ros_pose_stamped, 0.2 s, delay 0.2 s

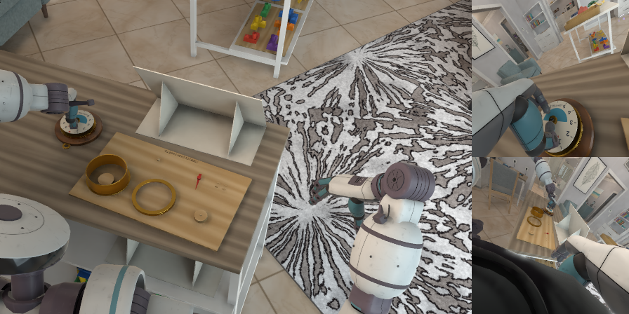R 417 -697 1083, 0 1 -100, 64 77 1, 119, tips 21 -14 152, 30 130 154, 6 130 154. L 857 125 904, 5 0 -100, -95 -30 -5, 10, tips 24 -37 134, 26 -80 135, 9 -54 93. Base. Camera -320 -405 2143, 65 -2 -76, 4 -100 6
right_pose: {position: {x: 0.4173, y: -0.6974, z: 1.0835}, orientation: {x: -0.340, y: -0.940, z: -0.004, w: 0.001}}
right_gripper: {position: 0.1190}
right_thumb: {thumb_x: 0.0214, thumb_y: -0.0137, thumb_z: 0.1519}
right_index: {index_x: 0.0299, index_y: 0.1297, index_z: 0.1536}
right_middle: {middle_x: 0.0058, middle_y: 0.1303, middle_z: 0.1545}
left_pose: {position: {x: 0.8566, y: 0.1248, z: 0.9045}, orientation: {x: -0.805, y: 0.593, z: -0.019, w: 0.016}}
left_gripper: {position: 0.0095}
left_thumb: {thumb_x: 0.0239, thumb_y: -0.0369, thumb_z: 0.1336}
left_index: {index_x: 0.0260, index_y: -0.0796, index_z: 0.1350}
left_middle: {middle_x: 0.0087, middle_y: -0.0541, middle_z: 0.0929}
base: {forward: 0.0000, left: 0.0000, turn_left: 0.000}

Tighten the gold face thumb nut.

right_pose: {position: {x: 0.4177, y: -0.6981, z: 1.0832}, orientation: {x: -0.341, y: -0.940, z: -0.005, w: 0.001}}
right_thumb: {thumb_x: 0.0212, thumb_y: -0.0135, thumb_z: 0.1519}
right_index: {index_x: 0.0300, index_y: 0.1295, index_z: 0.1536}
right_middle: {middle_x: 0.0057, middle_y: 0.1302, middle_z: 0.1545}
left_pose: {position: {x: 0.8529, y: 0.1227, z: 0.9045}, orientation: {x: -0.978, y: 0.209, z: -0.006, w: 0.024}}
left_gripper: {position: 0.0094}
left_thumb: {thumb_x: 0.0239, thumb_y: -0.0362, thumb_z: 0.1336}
left_index: {index_x: 0.0259, index_y: -0.0795, index_z: 0.1349}
left_middle: {middle_x: 0.0087, middle_y: -0.0542, middle_z: 0.0931}
base: {forward: -0.0001, left: 0.0000, turn_left: 0.000}
